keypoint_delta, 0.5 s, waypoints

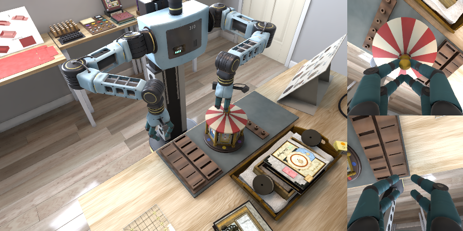R -103 690 586, 0 100 0, -91 0 -41, 22, tips 19 -19 131, 19 19 131, -19 19 131, -19 -19 131. L 165 665 696, 1 100 0, -35 0 -94, 11, tips 19 13 129, 19 -14 129, -19 -6 130, -19 3 130. Base. Camera 870, -5 71 70, 100 7 0

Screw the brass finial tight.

R501500500500500500500500500i500501500m500501500r500500500 L520503512490499531508499474t500476487i500537475m500537469r500463468 B500500500
